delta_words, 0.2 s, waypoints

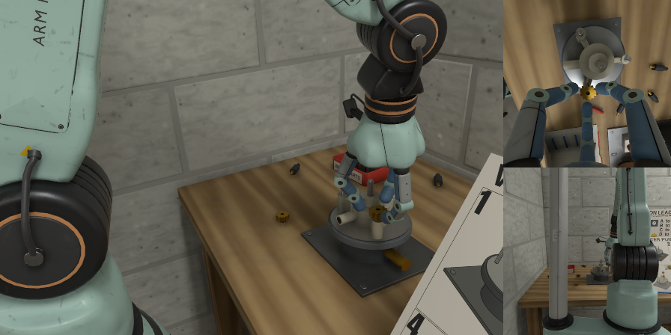R 156 301 488, 1 98 19, 97 3 -23, 31, tips 0 -24 146, 20 12 146, -20 12 146. Base. Camera 421, -4 42 91, 100 9 0

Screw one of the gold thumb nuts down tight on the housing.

R right 0 ccw 27 tipright 5 open 1t500500500i501501500m499500500 B500500500
